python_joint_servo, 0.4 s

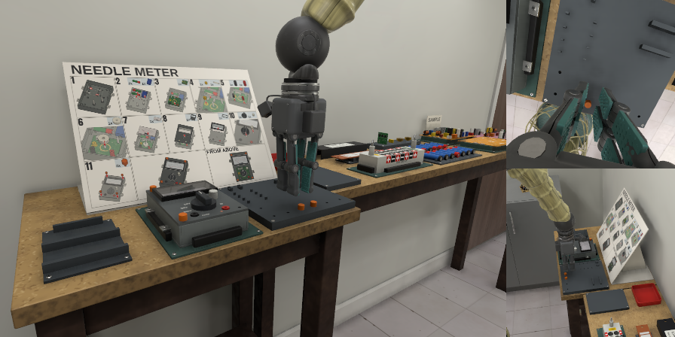R joints 151 27 10 130 -55 -36 63, 563 -262 48, 0 0 -100, -30 -95 0, 20. Torso joints 535. Camera 268 216 219, 61 -75 -26, -77 -64 2
arm.servo_j([2.627, 0.469, 0.181, 2.262, -0.958, -0.620, 1.094])
arm.gripper.move(0.020)
torso.move(0.535)

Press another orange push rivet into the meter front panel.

arm.servo_j([2.618, 0.462, 0.177, 2.261, -0.964, -0.609, 1.098])
